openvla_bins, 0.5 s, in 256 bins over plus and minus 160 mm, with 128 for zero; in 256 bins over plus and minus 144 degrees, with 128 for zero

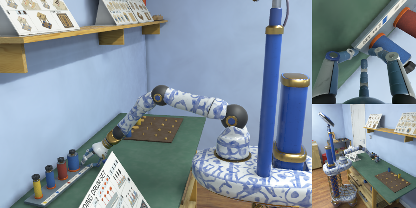R -371 309 1623, -74 65 16, -67 -70 -25, 26, tips 0 -23 147, 17 10 146, -17 10 146. Base. Camera 772, -3 -96 -28

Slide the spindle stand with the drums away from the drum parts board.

117 132 114 128 128 128 23 128 130 128 128 128 128 128 128 128 128 128 128
